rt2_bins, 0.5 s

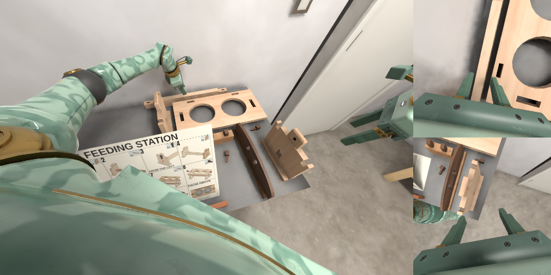R 495 -242 261, 10 26 -96, 95 -32 1, 74. L 616 400 100, 32 -8 -94, -75 -63 -21, 38. Base. Camera 124 30 574, 48 23 -84, 43 -90 0

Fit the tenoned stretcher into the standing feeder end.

0 128 128 128 128 128 128 84 136 126 104 130 129 127 167 128 128 128
